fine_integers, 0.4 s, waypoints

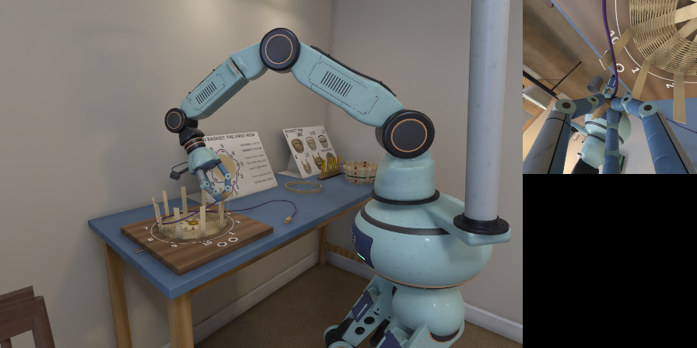R 454 -47 946, -48 33 -81, -41 -90 -12, 7, tips 0 -16 146, 6 6 143, -4 8 143. Base. Camera 349 749 1198, -1 -97 -23, -100 1 0
45435,-4701,94643,-27258,5406,8171,680,0,-1649,14636,634,606,14310,-449,771,14254,0,0,0

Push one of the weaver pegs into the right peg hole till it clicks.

41917,-1883,92706,-27380,5340,8189,1871,0,1080,12968,-1755,-1057,12149,1789,-1046,12177,5,7,-1
